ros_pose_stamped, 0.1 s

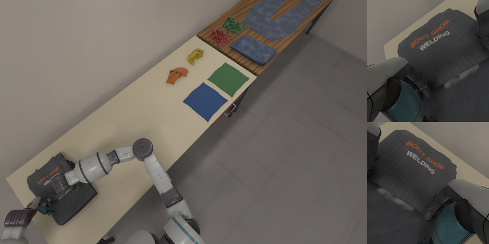R 773 93 902, -29 0 -96, 96 0 -29, 40, tips 22 28 153, 30 88 155, 6 89 154. L 773 281 904, -29 1 -96, -96 0 29, 41, tips 22 -27 154, 30 -88 155, 6 -88 154. Base. Camera 190 -249 2178, 28 -33 -90, -73 -68 2
right_pose: {position: {x: 0.7731, y: 0.0925, z: 0.9024}, orientation: {x: -0.699, y: -0.700, z: 0.102, w: 0.104}}
right_gripper: {position: 0.0405}
right_thumb: {thumb_x: 0.0217, thumb_y: 0.0277, thumb_z: 0.1532}
right_index: {index_x: 0.0299, index_y: 0.0883, index_z: 0.1548}
right_middle: {middle_x: 0.0058, middle_y: 0.0887, middle_z: 0.1539}
left_pose: {position: {x: 0.7727, y: 0.2810, z: 0.9044}, orientation: {x: 0.699, y: -0.700, z: -0.108, w: 0.101}}
left_gripper: {position: 0.0407}
left_thumb: {thumb_x: 0.0217, thumb_y: -0.0272, thumb_z: 0.1538}
left_index: {index_x: 0.0298, index_y: -0.0882, index_z: 0.1546}
left_middle: {middle_x: 0.0057, middle_y: -0.0883, middle_z: 0.1539}
base: {forward: 0.0000, left: 0.0000, turn_left: 0.000}

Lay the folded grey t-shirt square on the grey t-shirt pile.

right_pose: {position: {x: 0.7784, y: 0.0928, z: 0.9129}, orientation: {x: -0.705, y: -0.705, z: 0.056, w: 0.054}}
right_gripper: {position: 0.0419}
right_thumb: {thumb_x: 0.0217, thumb_y: 0.0267, thumb_z: 0.1532}
right_index: {index_x: 0.0299, index_y: 0.0893, index_z: 0.1549}
right_middle: {middle_x: 0.0058, middle_y: 0.0897, middle_z: 0.1549}
left_pose: {position: {x: 0.7780, y: 0.2812, z: 0.9138}, orientation: {x: 0.705, y: -0.705, z: -0.057, w: 0.055}}
left_gripper: {position: 0.0421}
left_thumb: {thumb_x: 0.0217, thumb_y: -0.0262, thumb_z: 0.1528}
left_index: {index_x: 0.0296, index_y: -0.0888, index_z: 0.1546}
left_middle: {middle_x: 0.0057, middle_y: -0.0893, middle_z: 0.1539}
base: {forward: 0.0000, left: -0.0001, turn_left: 0.000}
